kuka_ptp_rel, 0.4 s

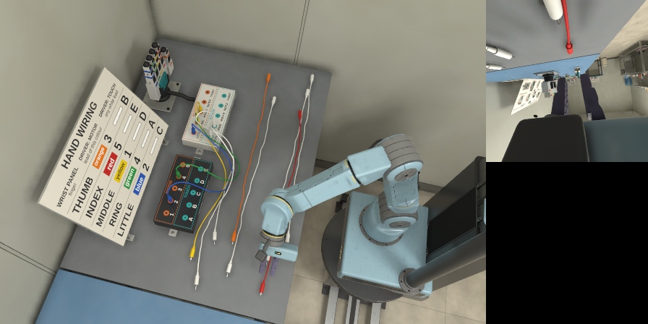R joints -12 14 16 108 41 55 66, 452 327 72, 3 74 -67, -100 0 -4, 19. Torso joints 237. Base. Camera 468 594 1296, 9 -43 -90, -97 -23 1

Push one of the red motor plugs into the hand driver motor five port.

PTP_REL {A1 0.64, A2 0.90, A3 0.42, A4 1.87, A5 4.41, A6 -1.33, A7 -2.35}
